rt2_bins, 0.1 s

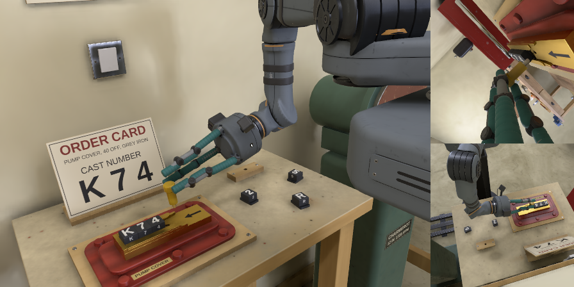R 472 253 994, 0 97 -24, -2 -24 -97, 27. Base. Camera -86 520 1318, 77 -51 -38, -58 -82 -6

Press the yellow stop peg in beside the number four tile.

0 126 131 124 133 128 129 219 128 128 128
